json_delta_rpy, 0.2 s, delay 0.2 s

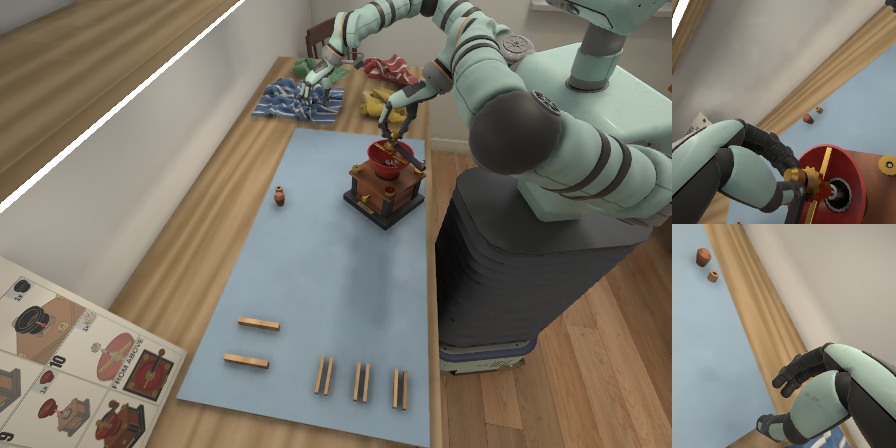R 569 -321 113, 0 0 -100, 97 25 0, 29, tips 13 19 105, 20 60 105, 6 60 105. L 420 -16 205, 7 8 -99, -100 -6 -8, 10, tips 12 -29 104, 21 -51 104, 8 -52 105. Camera 598 555 594, -6 -65 -76, -100 9 0

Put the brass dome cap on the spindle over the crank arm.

{"right": {"grip": 0.36}, "left": {"position": {"x": -0.2, "y": 0.0, "z": -6.3}, "grip": 0.00, "thumb": {"thumb_x": -0.2, "thumb_y": 1.0, "thumb_z": 0.7}, "index": {"index_x": 0.3, "index_y": -1.6, "index_z": 1.1}, "middle": {"middle_x": -0.2, "middle_y": -1.7, "middle_z": 1.2}}}
